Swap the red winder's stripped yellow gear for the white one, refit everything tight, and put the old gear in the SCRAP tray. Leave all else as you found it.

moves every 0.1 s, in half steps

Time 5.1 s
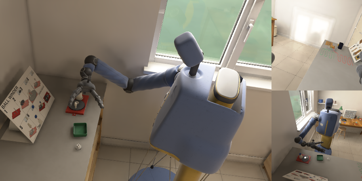C538 R462748519516512402404480481153t500408677i515590678m485590678e530798642

R501498496
B496500504
B487500513
B474499525
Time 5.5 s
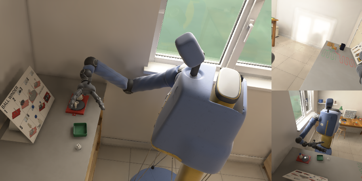C538 R465748514519512403404480479153t500408677i515590678m485590678e530798640

B462498536
B453497546
B446496553
R500500500 B441496557
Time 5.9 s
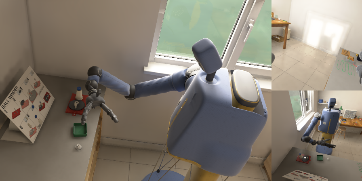C538 R489748486534512407409480465153t500408677i515590678m485590678e533798622

B439496559
B441496557
B445497553
B452497546
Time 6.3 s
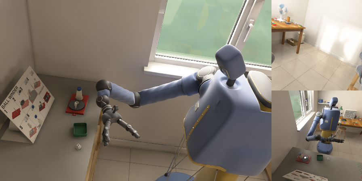C538 R520748459549512414416480450153t500408677i515590678m485590678e541798600

B462498536
B475499525
B487500513
hold
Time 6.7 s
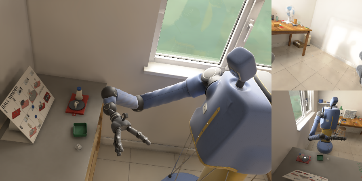C538 R532748450554512417419480445153t500408677i515590678m485590678e546798590

hold
hold
hold
R505496497
